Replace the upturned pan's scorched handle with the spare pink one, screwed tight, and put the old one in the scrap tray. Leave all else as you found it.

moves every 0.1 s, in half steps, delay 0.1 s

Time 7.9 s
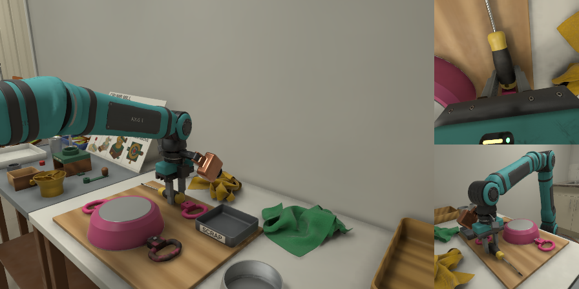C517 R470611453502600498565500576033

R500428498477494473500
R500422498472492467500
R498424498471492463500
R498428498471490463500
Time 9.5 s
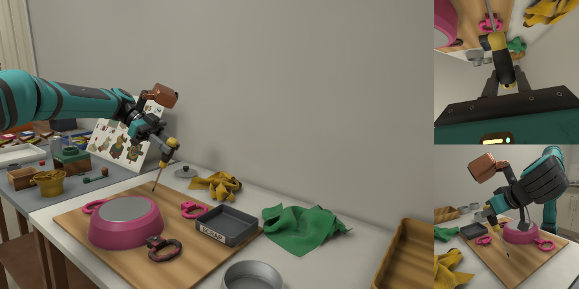C517 R469571454579544459546500589033

R496480499480492459500
R496490499480492459500
R494496499480490459500
R494498499481490457500
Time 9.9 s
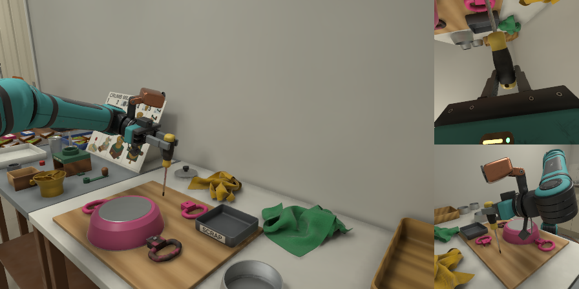C517 R469568454590518459541500591033

R492502500482490459500
R476508507488492471500
R459516511
R456518513503498507500
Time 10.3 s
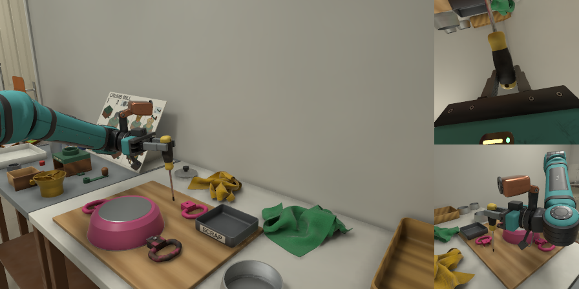C517 R466569455593493464536500593033

R465522511510500527500
R478524507515500542500
R480522506516500547500
R480522506516500547500
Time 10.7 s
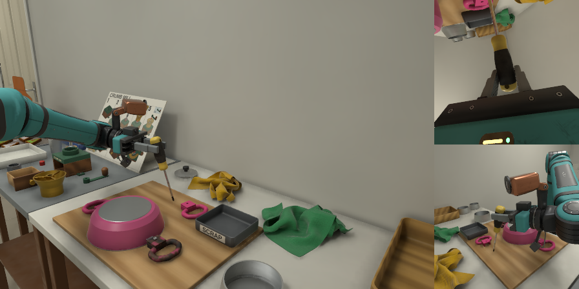C517 R460572457593509465535499593033

R478520505516500547500
R478518505516500547497
R479514504518500547500
R481512504519500545500
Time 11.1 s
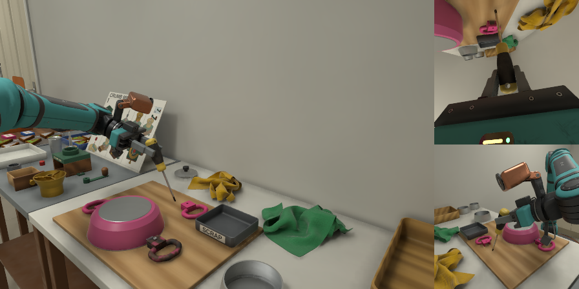C517 R456575459587537467536500593032

R481512504517500545500
R481512504517500545500
R483512504517500545500
R483512504517500543500
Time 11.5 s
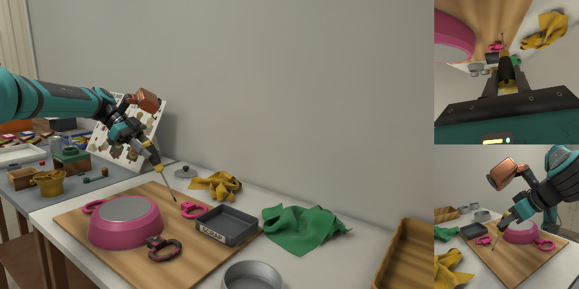C517 R453578460573562472536501593032

R483510504518500541497
R485508503513500534500
R490504500511500525500
hold
